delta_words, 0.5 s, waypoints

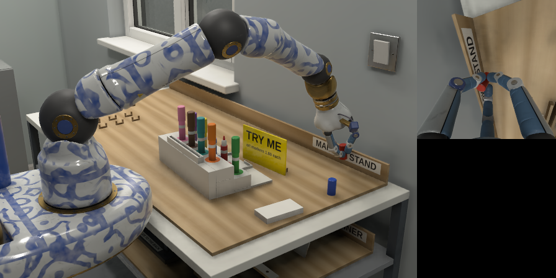R 341 541 1275, 37 91 19, -93 35 14, 11, tips 0 -10 148, 8 5 147, -16 14 148. Base. Camera 612, -1 37 93, 100 2 0

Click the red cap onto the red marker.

R left 108 up 81 near 15 tipnear 1 cw 6 tipleft 2 close 11t500509496i500500500m510488494 B500500500
